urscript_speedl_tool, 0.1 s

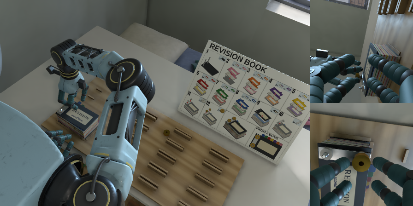R -211 807 662, 0 100 0, 42 0 91, 29, tips 19 -23 131, 19 23 131, -19 22 131, -19 -22 131. L -212 792 491, 53 10 85, 10 98 -18, 17, tips 19 17 131, 19 -16 131, -19 -16 131, -19 16 131. Base. Camera 897, 7 77 64, 100 -9 0

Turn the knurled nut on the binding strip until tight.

speedl(in_tool([0.004, 0.039, -0.004, 0.01, 0.02, -2.20]), a=5) # right
rq_move(189) # right
set_thumb([0.000, 0.000, 0.000]) # right
set_index([0.000, 0.000, 0.000]) # right
set_middle([0.000, 0.000, 0.000]) # right
set_ring([0.000, 0.000, 0.000]) # right
speedl(in_tool([0.000, 0.000, 0.000, 0.00, 0.00, 0.00]), a=5) # left
rq_move(216) # left
set_thumb([0.000, 0.000, 0.000]) # left
set_index([0.000, 0.000, 0.000]) # left
set_middle([0.000, 0.000, 0.000]) # left
set_ring([0.000, 0.000, 0.000]) # left
set_base([0.000, 0.000, 0.00])
